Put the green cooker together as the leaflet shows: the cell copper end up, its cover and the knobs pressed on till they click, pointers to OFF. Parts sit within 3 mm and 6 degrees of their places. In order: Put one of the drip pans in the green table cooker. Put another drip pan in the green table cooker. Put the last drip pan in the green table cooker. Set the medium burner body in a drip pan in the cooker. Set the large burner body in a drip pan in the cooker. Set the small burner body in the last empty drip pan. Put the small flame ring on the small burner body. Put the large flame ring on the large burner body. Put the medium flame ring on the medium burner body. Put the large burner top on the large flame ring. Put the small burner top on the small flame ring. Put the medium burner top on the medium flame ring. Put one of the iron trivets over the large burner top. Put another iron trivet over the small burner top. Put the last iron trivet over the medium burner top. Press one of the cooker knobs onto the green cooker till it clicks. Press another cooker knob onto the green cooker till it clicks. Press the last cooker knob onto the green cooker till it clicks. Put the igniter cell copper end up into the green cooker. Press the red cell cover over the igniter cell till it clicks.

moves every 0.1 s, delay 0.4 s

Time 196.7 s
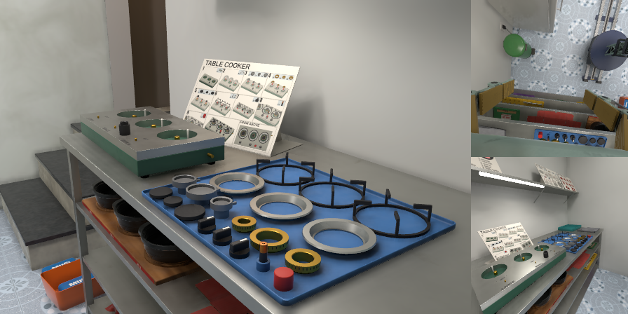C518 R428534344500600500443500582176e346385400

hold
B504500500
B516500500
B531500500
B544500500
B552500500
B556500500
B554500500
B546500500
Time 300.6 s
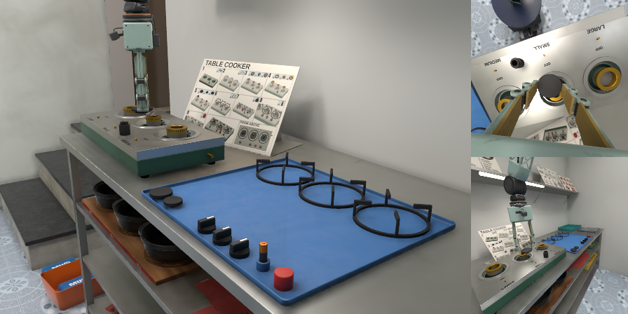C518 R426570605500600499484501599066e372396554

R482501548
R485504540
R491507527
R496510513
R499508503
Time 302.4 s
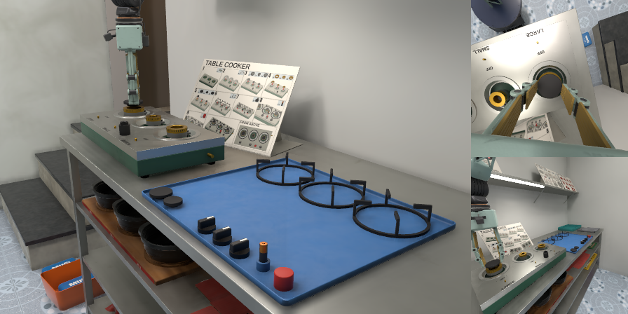C518 R412573642500600500484500599066e365405573

R500505500
hold
hold
R500501500500500500510
R500501500500500500508
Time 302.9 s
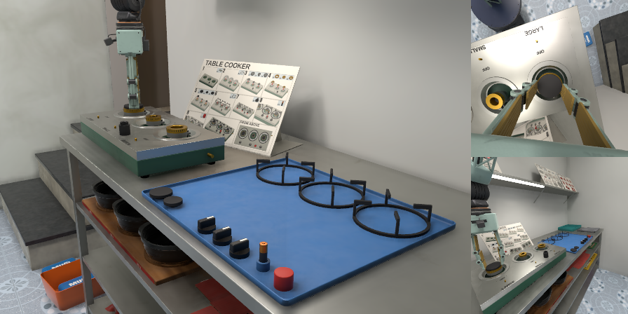C518 R412577642500600500484500599066e366407574

hold
hold
hold
hold
hold
hold
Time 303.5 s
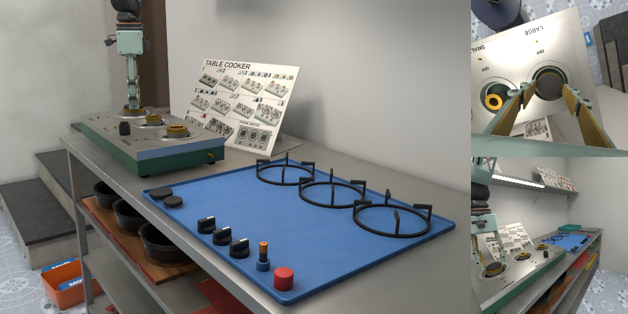C518 R412578642500600500484500599075e366408575

R502491496
R504483490500500500481
R509482474
R515488460500501500500
R518494450
R519497447499501500500
R519501446498501500500
R519502446498502500500
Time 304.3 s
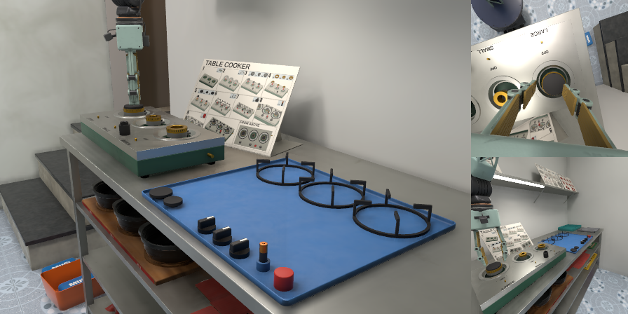C518 R414572635500600501484499599075e366401567

R519502446
R520503447498501500500
R520504447498501500500
R519505447498502500500
R519505447
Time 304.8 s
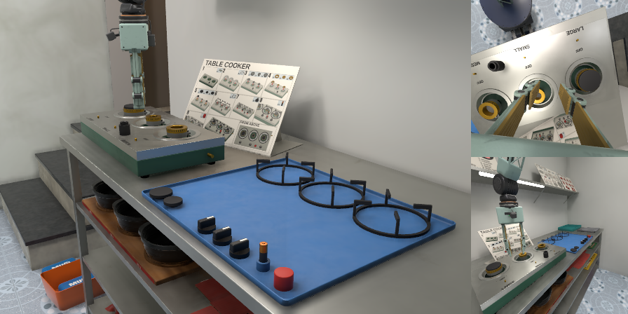C518 R423571610500600502486498599056e372396554

R520505447498502499500
R520505446
R519504446498502500500
R519504446498502500500
R519505447
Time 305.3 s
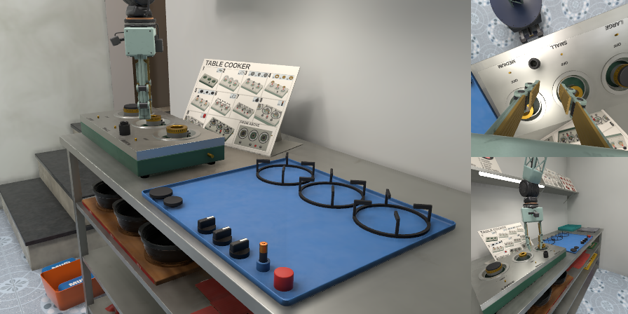C518 R434573582500600502489498599056e380392539

R519505447498502499500
R520505447
R520505447498502499500
R520506447
R519506446497502500500
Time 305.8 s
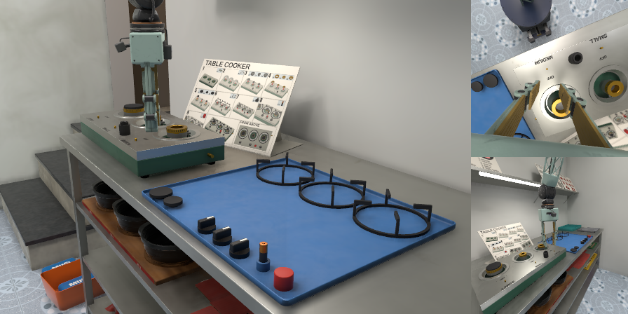C518 R445576552499600502492498600056e391391520

R519507446
R519508447498501499500
R520510447498501499500
R520513447
R520516449498501499500
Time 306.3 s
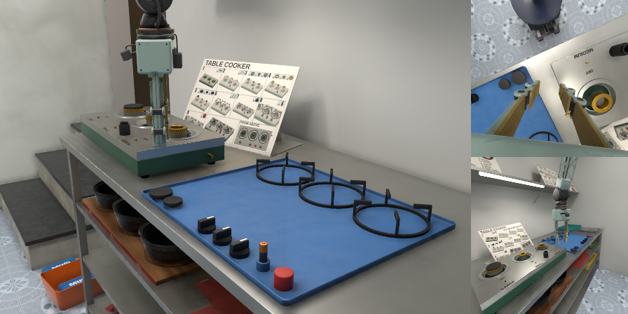C518 R455579524499600502495498600056e399393503

R517520453498501499500
R514524461
R510524474
R506519487
R502511496
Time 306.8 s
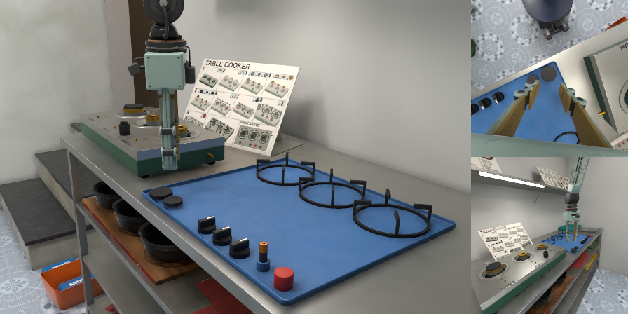C518 R464584499500600502497498600056e407397490

hold
hold
hold
R501508501
R501515501
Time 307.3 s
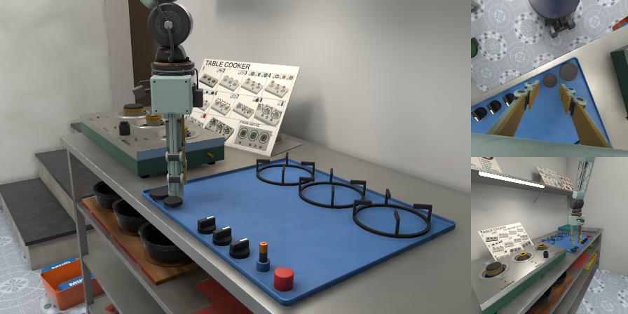C518 R469594487500600501497499600056e415405482

R500518501
R500514500
R500508500
R500504500500501500500
hold
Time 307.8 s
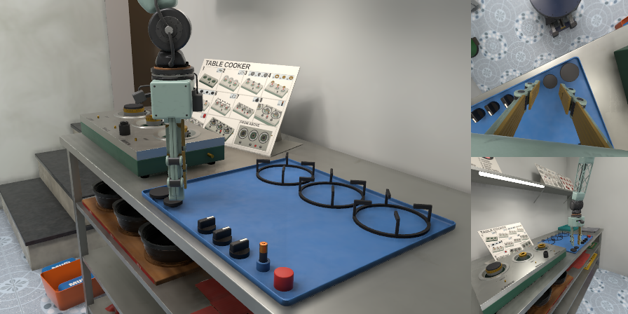C518 R469599487500600500497500600056e418408484

R500500500500500500477
hold
hold
hold
hold
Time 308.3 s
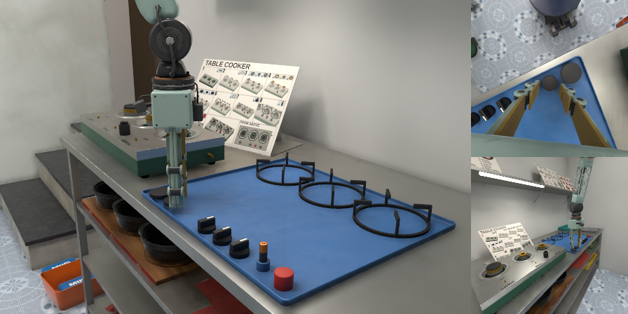C518 R469602488500600500498500600056e420410484

hold
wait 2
R500489501
R499477504
R496466514
R494464526
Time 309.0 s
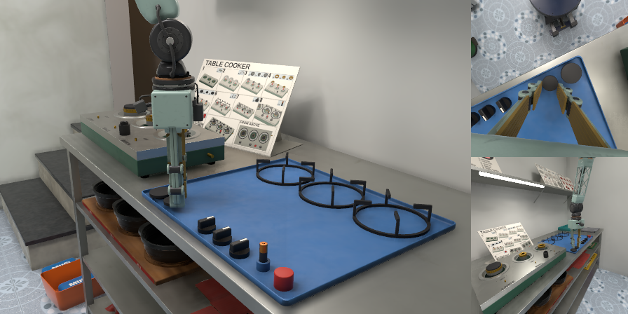C518 R469602487500600500498500600042e420410484

R490466539
R488472547
R487480551
R486484553501500501500
R486487555
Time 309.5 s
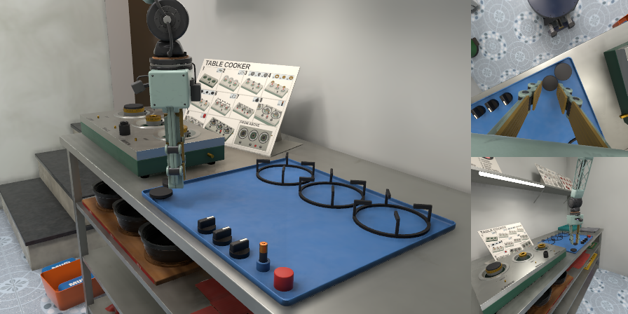C518 R467590493501600500498500600042e411401487

R486489555
R486491555502501501500
R486493555
R486494555
R486494556
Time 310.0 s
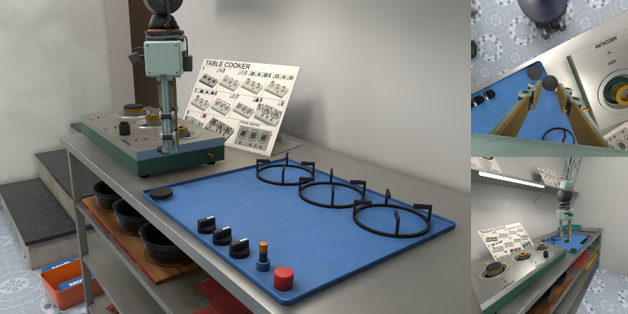C518 R461578519501600499498501600042e400393503

R485494556
R485495557
R486496556
R486496556502501501500
R486495556
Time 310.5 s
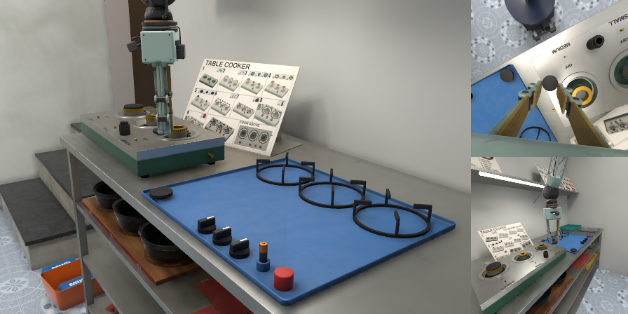C518 R452574551501600499499501600042e390392523

R485496556
R485497557
R486498555
R487499550
R489502542
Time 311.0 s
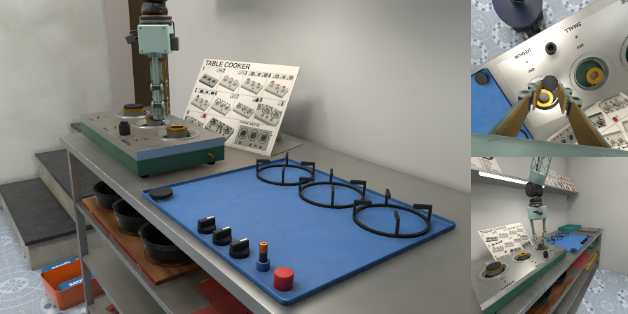C518 R445571580501600499500501600042e384394539

R494507527
R498511512
R500508503
hold
R500500500
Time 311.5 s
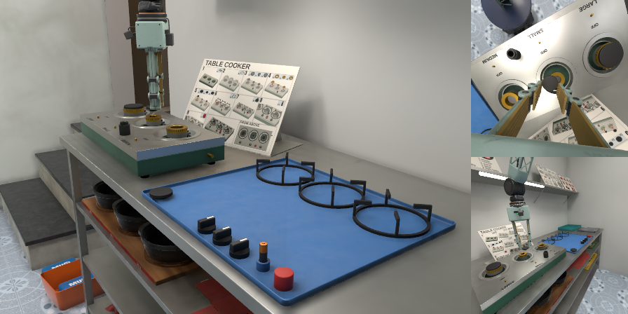C518 R438571605500600499500501600042e379399552

hold
R500501500
R500504500
R499509500
R500511500
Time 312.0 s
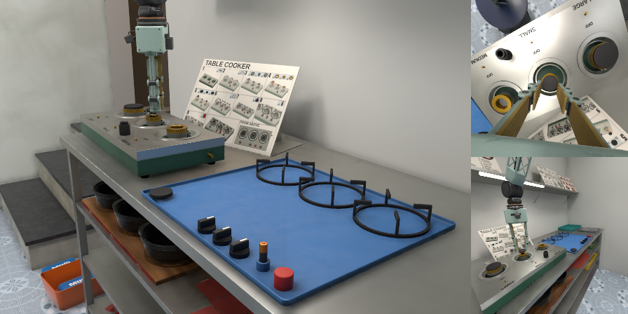C518 R438573606500600501500499600042e380400552

R500510500
hold
R500501500
hold
hold
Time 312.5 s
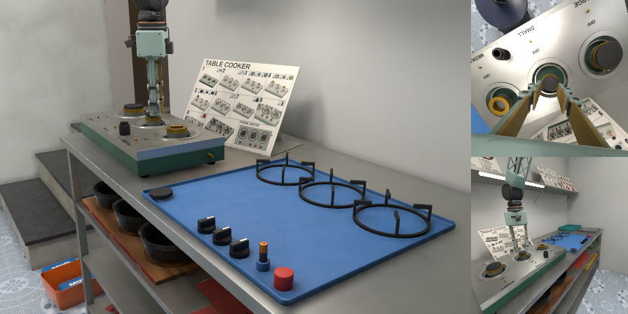C518 R437577606500600500500500600042e382402554

R500501500500500500513
hold
hold
hold
hold
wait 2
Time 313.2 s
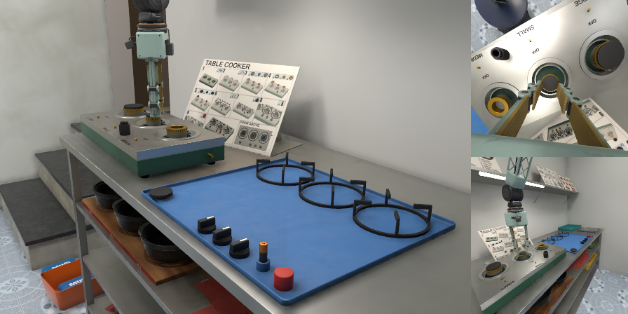C518 R437578606500600500500500600049e382403554

hold
R500490498
R501481494500500500504
R504477480
R507482464
R510489452500501501500
R511495448
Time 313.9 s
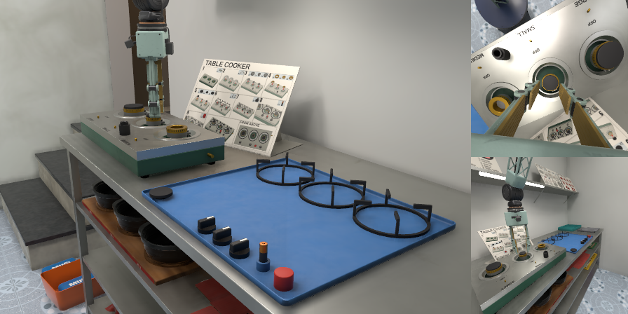C518 R438575606500600500500500600056e382402554

R512502447499501500500
R510504446498502500500
R510505446
R511506446
R511508446499501500500
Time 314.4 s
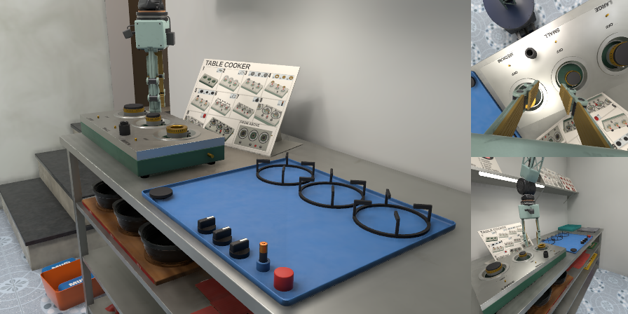C518 R442569585500600502501498600060e381393540

R511509446498502500500
R512510447498502500500
R510510448498502500500
R511512447
R510512447498501500500
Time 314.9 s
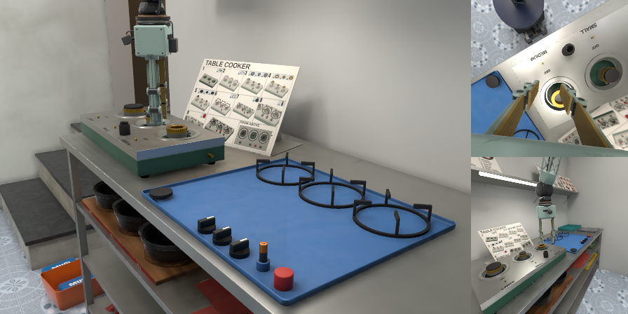C518 R448572554500600502504498600060e389390522

R510514448498502500500
R511515448
R511517449
R510520451498501499500
R509524456
